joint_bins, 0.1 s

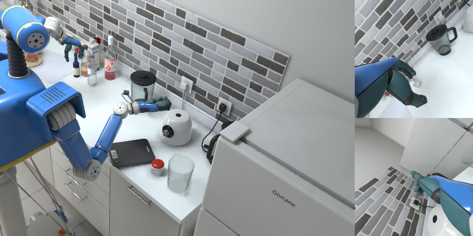R joints 9 11 -12 115 115 56 -20, 619 -280 293, 97 4 24, 6 -100 -5, 0, tips 64 96 80, 23 81 105, 5 84 111. L joints 64 96 -48 134 77 -69 59, 484 254 311, 0 0 -100, -100 5 0, 63, tips 15 -7 124, 21 -86 126, 4 -86 125. Torso joints 739. Base. Camera -523 -1219 1292, 64 47 -60, 66 -74 12

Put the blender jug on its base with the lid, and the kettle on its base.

130 127 122 120 126 124 136 0 128 128 128 128 128 128 128 128 128 127 134 128 130 131 130 128 167 128 128 128 128 128 128 128 128 128 129 128 128 128
